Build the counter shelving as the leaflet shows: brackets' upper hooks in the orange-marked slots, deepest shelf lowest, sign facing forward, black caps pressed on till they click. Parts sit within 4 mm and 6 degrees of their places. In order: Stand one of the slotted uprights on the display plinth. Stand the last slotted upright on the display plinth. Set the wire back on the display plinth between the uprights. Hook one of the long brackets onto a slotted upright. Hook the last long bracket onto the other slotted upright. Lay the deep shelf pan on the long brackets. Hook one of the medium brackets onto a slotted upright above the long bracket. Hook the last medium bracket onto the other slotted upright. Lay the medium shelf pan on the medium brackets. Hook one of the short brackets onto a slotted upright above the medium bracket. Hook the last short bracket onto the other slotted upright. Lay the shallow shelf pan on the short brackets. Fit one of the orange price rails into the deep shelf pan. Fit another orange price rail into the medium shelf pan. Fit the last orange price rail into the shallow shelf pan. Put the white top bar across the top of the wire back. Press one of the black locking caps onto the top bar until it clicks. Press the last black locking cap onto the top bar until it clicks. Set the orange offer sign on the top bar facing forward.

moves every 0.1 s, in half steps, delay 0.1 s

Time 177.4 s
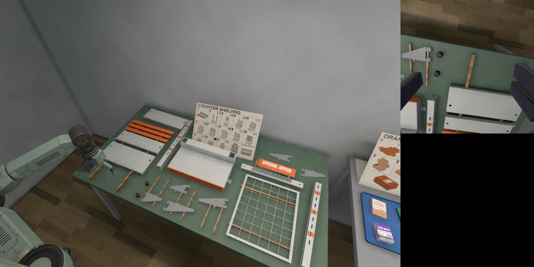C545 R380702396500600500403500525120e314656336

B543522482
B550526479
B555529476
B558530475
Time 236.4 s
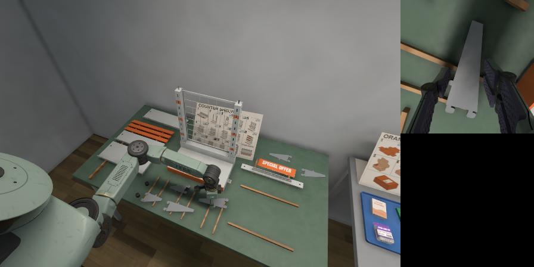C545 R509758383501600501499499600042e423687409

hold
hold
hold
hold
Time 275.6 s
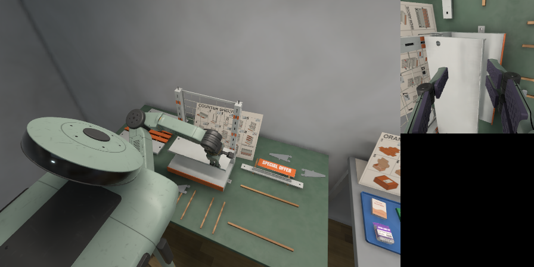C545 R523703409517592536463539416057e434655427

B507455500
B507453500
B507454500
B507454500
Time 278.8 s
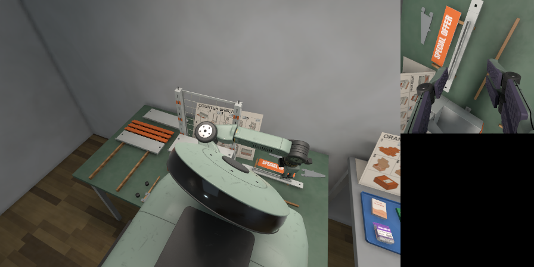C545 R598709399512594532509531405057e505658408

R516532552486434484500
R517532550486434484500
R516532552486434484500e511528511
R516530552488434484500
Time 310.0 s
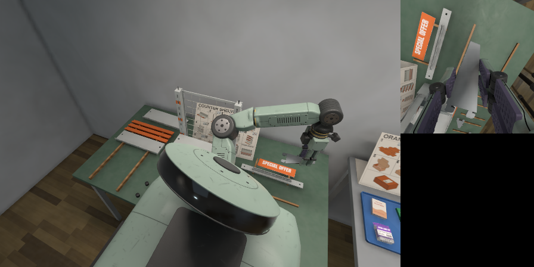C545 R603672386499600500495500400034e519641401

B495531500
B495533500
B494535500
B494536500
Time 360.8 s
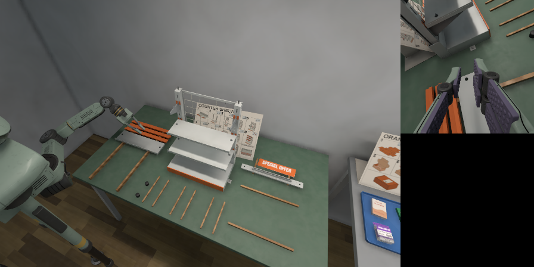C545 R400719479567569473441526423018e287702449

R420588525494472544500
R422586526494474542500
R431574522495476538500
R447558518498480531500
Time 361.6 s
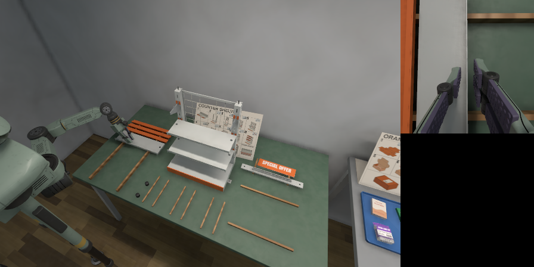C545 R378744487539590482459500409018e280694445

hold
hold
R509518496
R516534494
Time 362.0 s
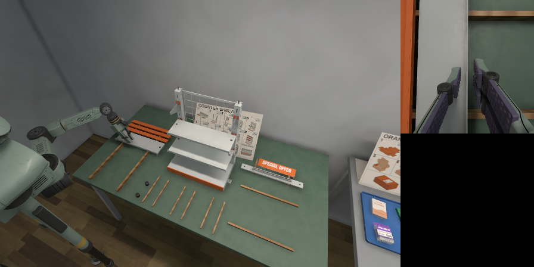C545 R378745487539591483459500409018e281695445

R517540492
R514532494
R512528493
R510524494
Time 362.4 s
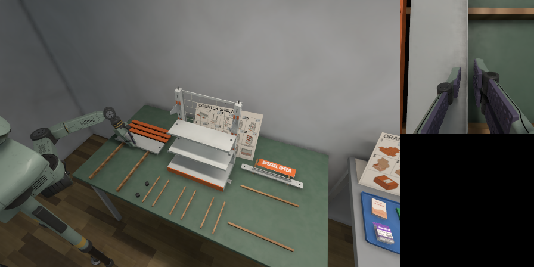C545 R381752485539591483459500409018e282698446

R507514498
hold
R501504498499500502482
R501504498
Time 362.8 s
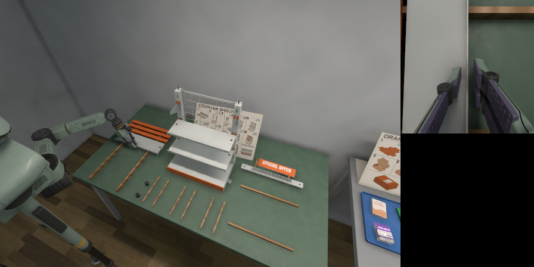C545 R382753485539591483459500409017e282699446

hold
hold
hold
hold
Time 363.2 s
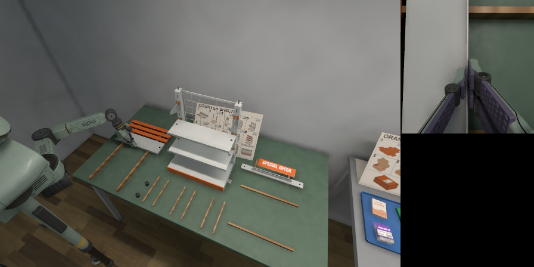C545 R382754485538591483459500409003e283699446

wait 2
R500500500
R500488500
R500472500
R500456500
R500446500
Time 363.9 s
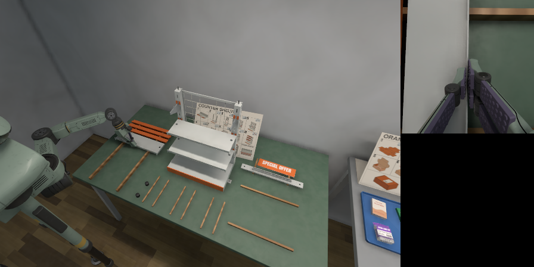C545 R382750485538591482459499409003e283696447

R500450500
R500462500
R499480502
hold
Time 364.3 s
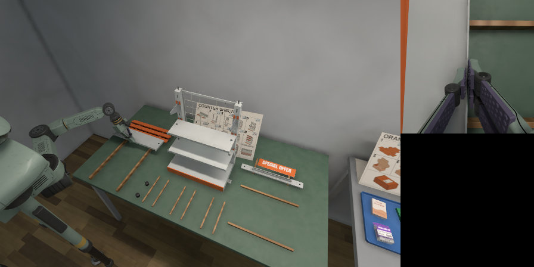C545 R382742485538591483459500409003e283692447

R500498500
hold
R500492500502500499500
R506468502505498495500
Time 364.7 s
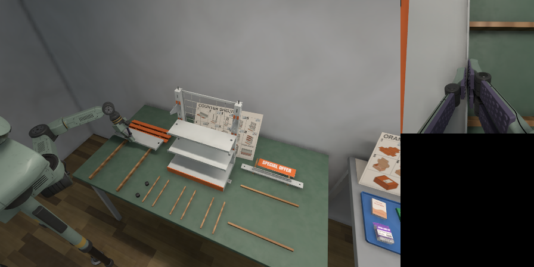C545 R382741485538591483459500409003e283692447

R510440501510498494500
R515418500512496493500
R519404499513496491500
R523388500515496490500
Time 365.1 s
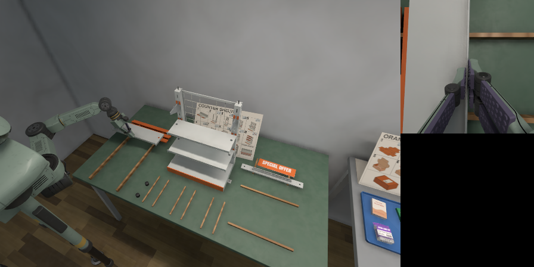C545 R385726485542590491462509408003e282685446

R527378499516494488500
R530374496516494488500
R531374492514494487500
R534372491513496489500
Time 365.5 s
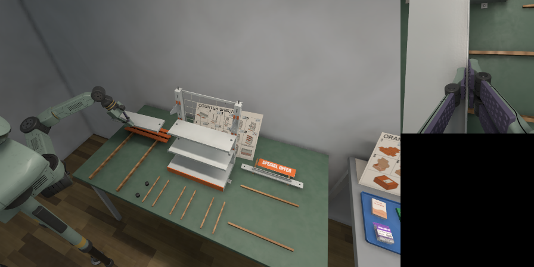C545 R391700484549587502467521408003e283674445

R536376489513496489500
R542376485511496489500e524436496
R543376481510496488500
R546380478510496488500
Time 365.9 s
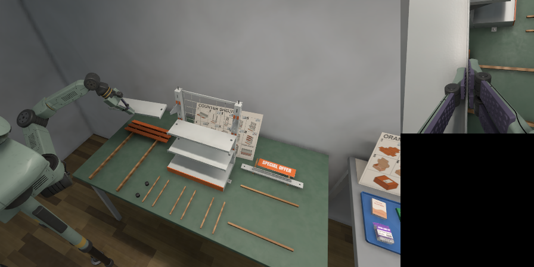C545 R399674481555583510471530409003e288661445

R549386474508496488500
R555390468503498488500e555466518
R561390461501500490500e572480531
R569398453497502489500e585490537
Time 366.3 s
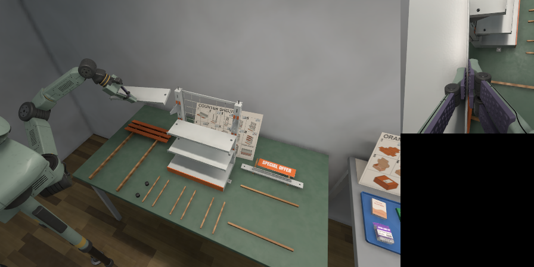C545 R411651474561578513475535409003e300652448

R573410446494502490500e591486530
R578422437490504491500e600490528
R584434430486506492500e601484518
R592450424481506495500e608490514
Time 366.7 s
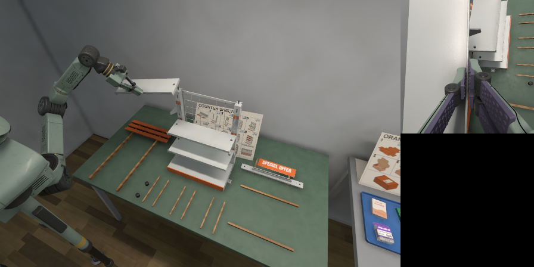C545 R427634461565576506475529408003e320649453

R598462419480508497500e612490507
R600478424482508499500e612492500
R605492430485508502500e616496493
R608510435488506507500e615494484
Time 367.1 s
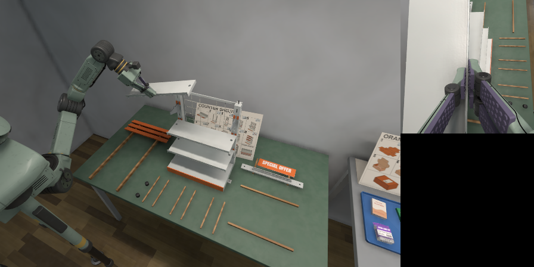C545 R448629446565576491469515406003e345647453

R610526442490506512500
R609540452496506515500
R605552461500506516500
R600566468503504518500
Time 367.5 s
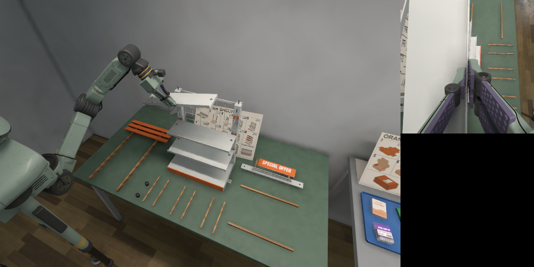C545 R471637435554582484464506407003e368645445

R596572477507504521500
R582570490507502519500
R567560498508502517500
R543540518
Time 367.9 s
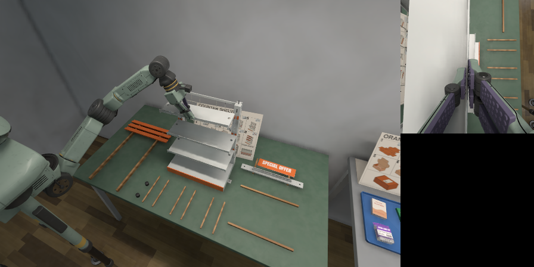C545 R488652431541590486461504408003e388646434

R525518530503500503500
R509504527
hold
hold
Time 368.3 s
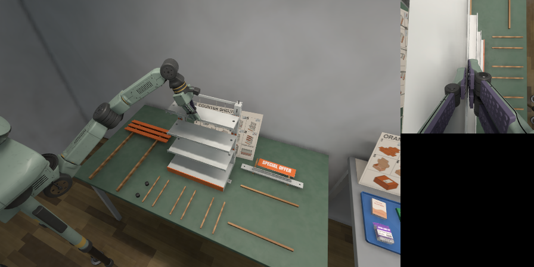C545 R492654435540591487461504408003e392647430

hold
R497500503503500497500
R495504503505500495500
R496508501
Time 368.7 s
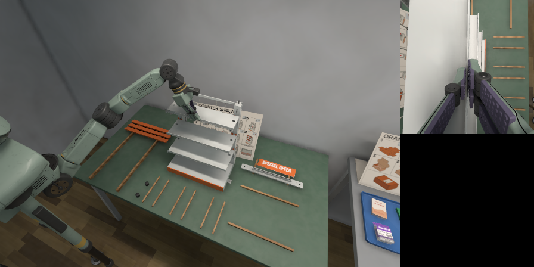C545 R491655435541590489461507408003e390647433

R498510499
R501512502
R501510502
R501508502
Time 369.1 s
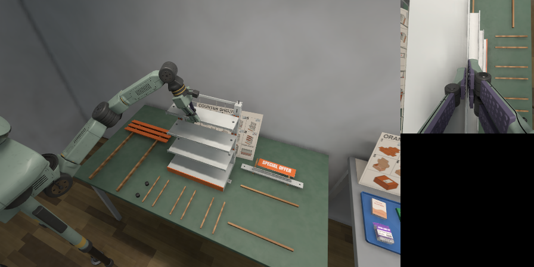C545 R491657435541590489461507408003e389649435

R501506502
hold
hold
R501502502500500500510
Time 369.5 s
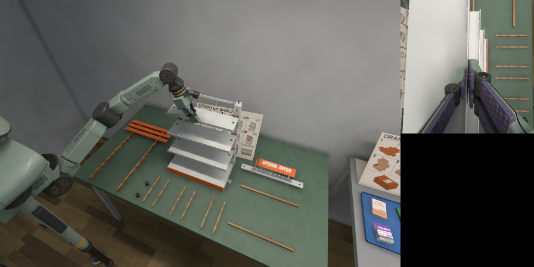C545 R492658436541591489461507408003e389649435

R501502502500500500509
hold
R499502502
R499500502
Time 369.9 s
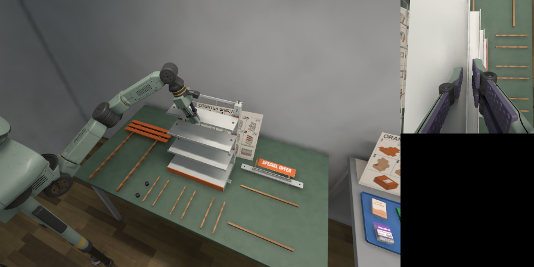C545 R492658436541590489461507408014e389649435

R493486502
R487472503
R485464502
R487470503
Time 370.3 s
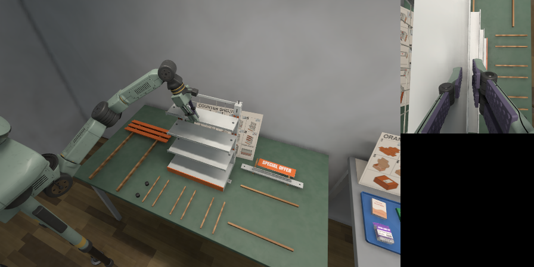C545 R489653436541590489461507408015e389647434

R493484502
hold
hold
hold
R474502503506500493504
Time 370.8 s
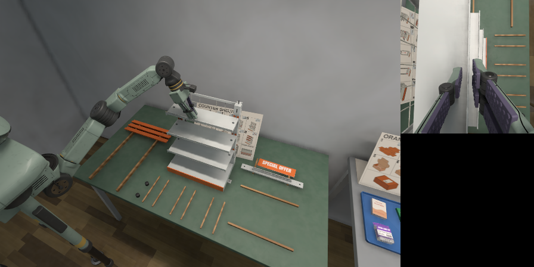C545 R489651437541590489461507408015e389646433

R444506507511502489500
R414510511515502483500e390532589
R397510512519504478500e379550591
R384512515524504475500e361554581
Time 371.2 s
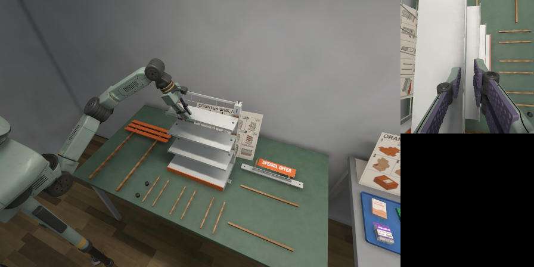C545 R476653438549587497461519410019e367652450

R377514517524502474500e352550562
R372520520526502474500e345556548
R376524521528500475500e350564532
R378536526534498474500
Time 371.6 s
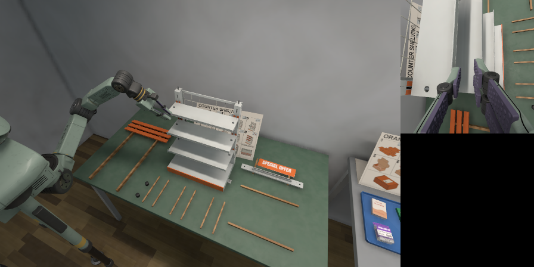C545 R450656442566575512466543416019e336663460

R396546529538494475500
R441568541536486483500
R483584551531480492500
R482592564528484497500
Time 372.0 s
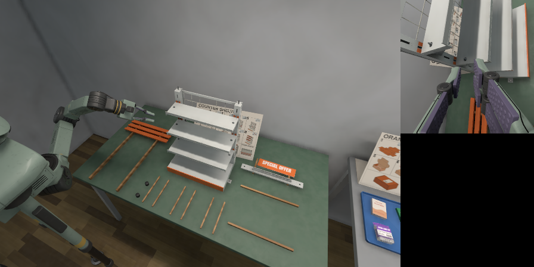C545 R433668449574558534480568429019e314676461

R451588571523492498500
R425578574518498497500
R419574573516502496500
R416572570516502496500
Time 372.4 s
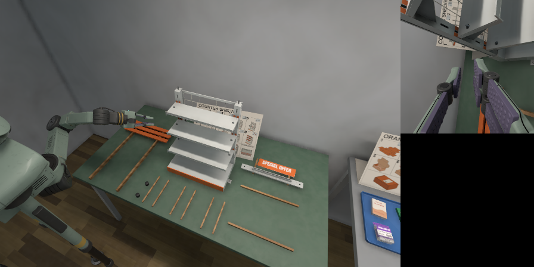C545 R423685464574549547486579440019e295694454

R414570569515504498500
R410568568515504498500
R410566568516504496500
R411564566514504496500
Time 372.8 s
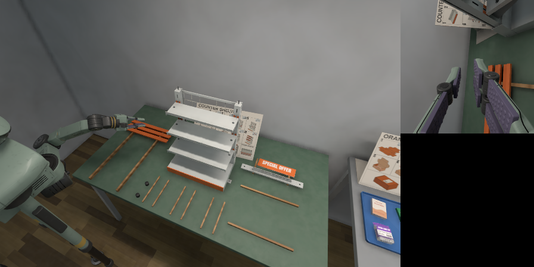C545 R405700479576541550486585450019e275715435

R411562566513504497500
R409562566513506497500
R406564567513506497500
R406564569513506497500
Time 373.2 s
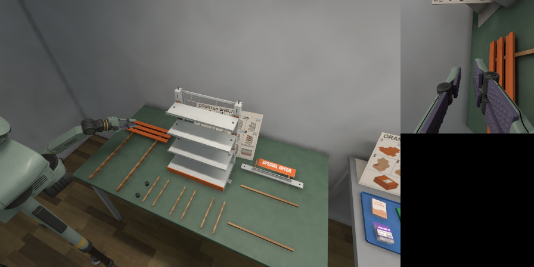C545 R386713493579534551488590459019e264724416

R406562567515506498500e483530441
R407560565515506498500e503550453
R412556560513506497500
R427546552511506497500
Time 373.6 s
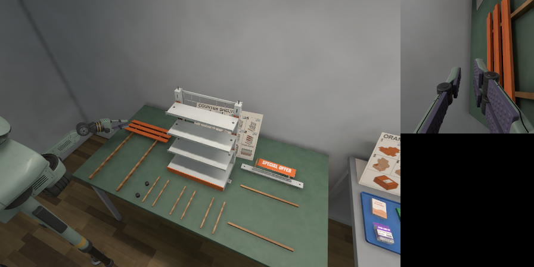C545 R366726507582527550488594469019e263733406

R441538541509504498500
R448534535506504500500
R453530533506504500500
R471520521504502499500
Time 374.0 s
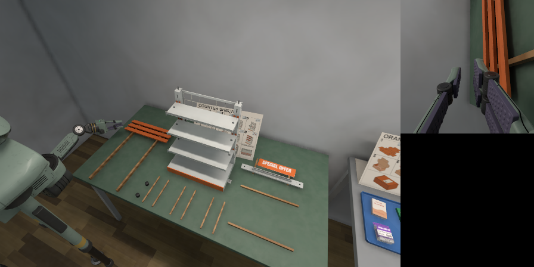C545 R354734516584522549489596475019e268742405

hold
R500500500
hold
R500504500
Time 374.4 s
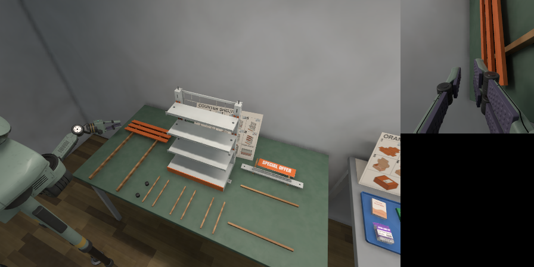C545 R351736517585521549489597476019e269742405

R501524502
R505546504
R509568505
R510580507
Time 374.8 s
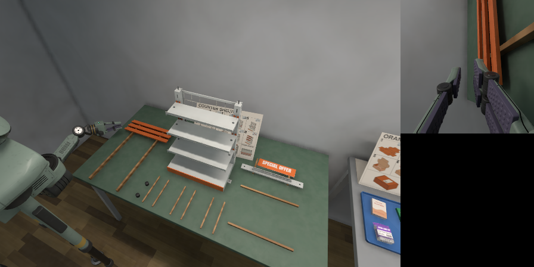C545 R352742518585521549489597476019e272747404

R514570510
R520554512
R523532513
R525516513
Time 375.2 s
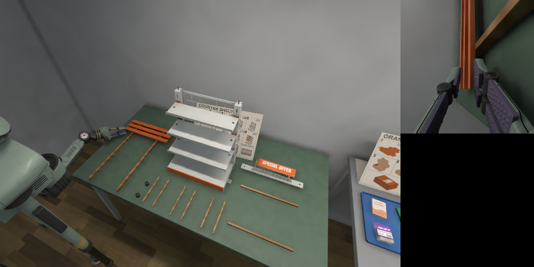C545 R355756520585521549490597476019e277752404

R525506515
R523504515
R514504508
hold
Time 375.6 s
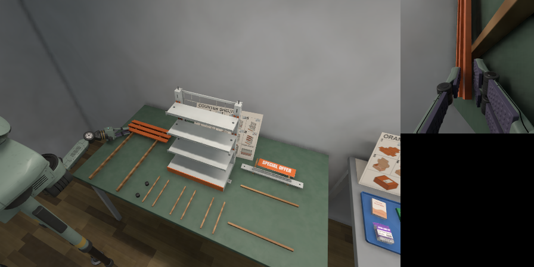C545 R360757523585521548489597476019e279752408

R500500500
hold
R500500500502500501481
hold
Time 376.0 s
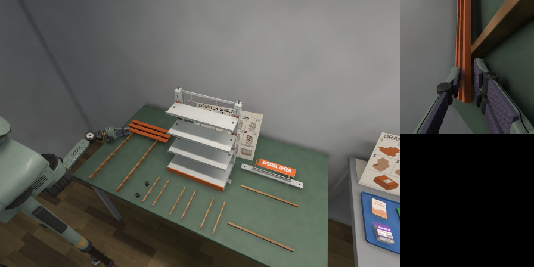C545 R361757523585521549489597477018e279752408

hold
hold
hold
hold
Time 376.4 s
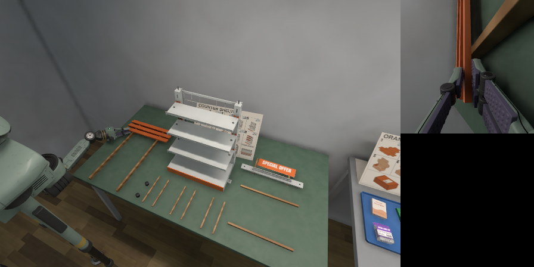C545 R361757523585521549489597477011e279752408

hold
hold
R500498500498500501500
R499486502
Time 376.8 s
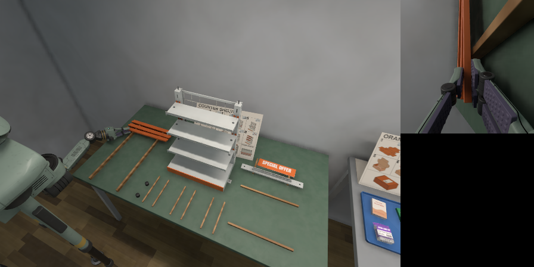C545 R361756523585520549490597478010e279752408

R500470500
R500450500
R500448500
R500460500
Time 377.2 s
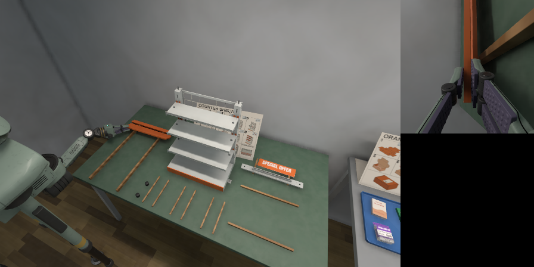C545 R361748523585522549489597477010e276747410

R500474500
R500488500
hold
hold
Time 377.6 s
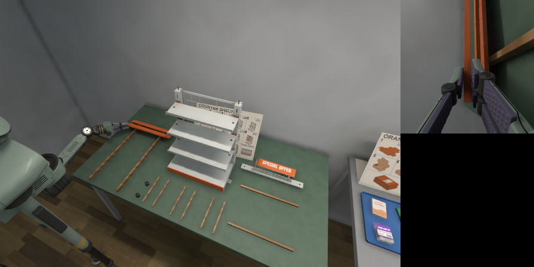C545 R361745523585521549489597477010e275746410

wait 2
R509492476494504498500
R518484449490510499500
R528474423486516498500
R536470410484520498500e471476484
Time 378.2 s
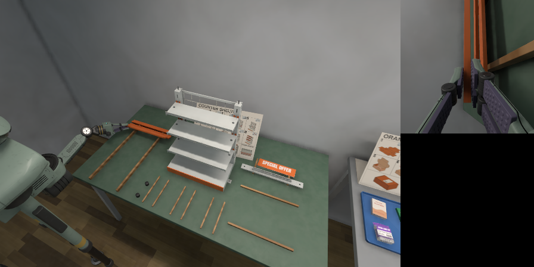C545 R363743516587523544488596473010e272744408

R544466396480524498500e469470485
R547464391477524500500e472468490
R551460386477524502500e476468495
R553460384477524502500e479466500
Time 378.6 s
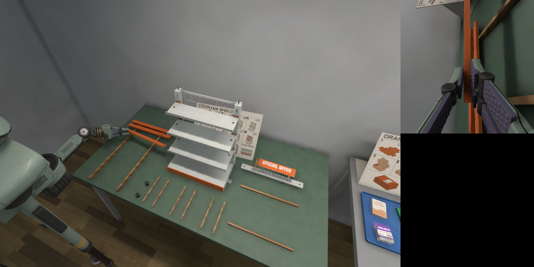C545 R372736495592528527484591461010e266738405

R559458388475524501500
R562458391474522503500
R567458396475520508500
R573456402476518512500
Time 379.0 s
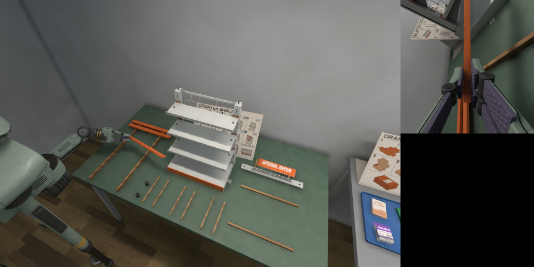C545 R384727471594534507474582449010e262728409

R585452418476512520500
R596454433477504529500
R604454440478494533500
R602458439476484533500
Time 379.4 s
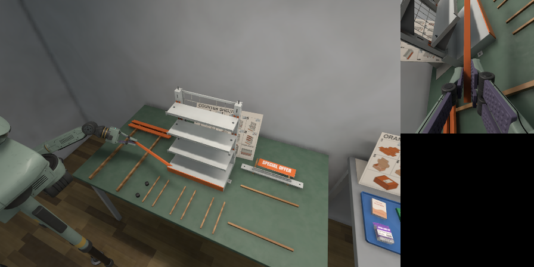C545 R402718455587550495458567438010e267700432

R589466434477474529500
R576474430478466525500
R582486432472466525500
R596496440463474529500e651426568
